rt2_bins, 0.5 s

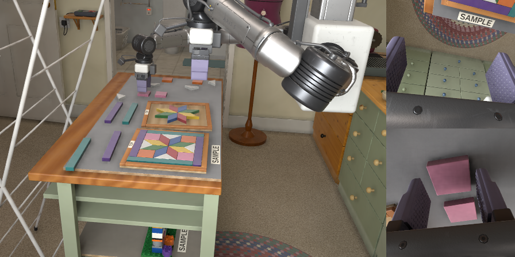R 635 -222 905, 0 0 -100, -11 -99 0, 55. L 419 368 1156, 0 0 -100, 0 -100 0, 94. Base. Camera 431 1311 1419, 0 -91 -41, -100 -2 5

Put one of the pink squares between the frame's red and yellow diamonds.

0 128 128 112 128 128 128 106 128 128 128 128 128 128 0 128 128 128
